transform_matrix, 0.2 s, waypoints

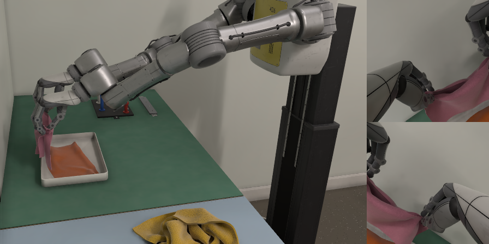R 895 -100 962, 34 0 -94, 94 1 34, 0, tips 17 41 134, 25 55 136, 6 54 135, -11 52 132. L 894 79 962, 34 0 -94, -94 0 -34, 1, tips 17 -43 133, 25 -60 135, 6 -60 135, -11 -56 132. Base. Camera 880 1317 1477, -31 -88 -37, -95 31 5
right matrix: -0.006 0.940 0.341 0.895 1.000 0.006 -0.001 -0.100 -0.003 0.341 -0.940 0.962; gripper: 0.000; thumb: 0.017 0.041 0.134; index: 0.025 0.055 0.136; middle: 0.006 0.054 0.135; ring: -0.011 0.052 0.132
left matrix: -0.002 -0.941 0.337 0.894 -1.000 0.003 0.003 0.079 -0.004 -0.337 -0.941 0.962; gripper: 0.001; thumb: 0.017 -0.043 0.133; index: 0.025 -0.060 0.135; middle: 0.006 -0.060 0.135; ring: -0.011 -0.056 0.132
base: 0.000 0.000 0.000

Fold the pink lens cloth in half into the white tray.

right matrix: -0.006 0.940 0.342 0.896 1.000 0.007 -0.001 -0.098 -0.003 0.342 -0.940 0.961; thumb: 0.017 0.047 0.132; index: 0.024 0.051 0.134; middle: 0.006 0.053 0.135
left matrix: -0.002 -0.941 0.338 0.894 -1.000 0.003 0.003 0.080 -0.004 -0.338 -0.941 0.962; gripper: 0.000; thumb: 0.017 -0.046 0.132; index: 0.025 -0.057 0.134; middle: 0.006 -0.060 0.134
